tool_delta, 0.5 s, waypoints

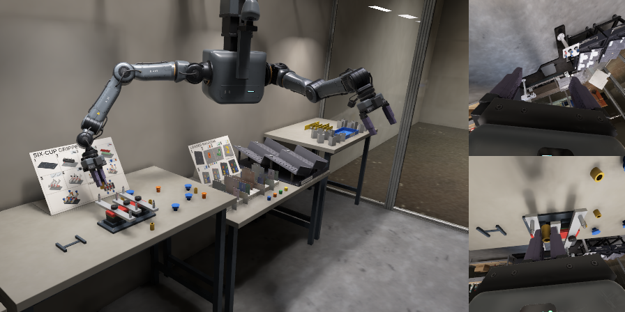R -571 661 1535, 40 88 -26, 54 1 84, 17. L 591 301 1378, 50 83 -27, 83 -36 42, 94. Base. Camera 1658, 2 31 95, 100 -5 0

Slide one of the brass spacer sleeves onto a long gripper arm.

R480464514506500510483 L500500500 B500500500
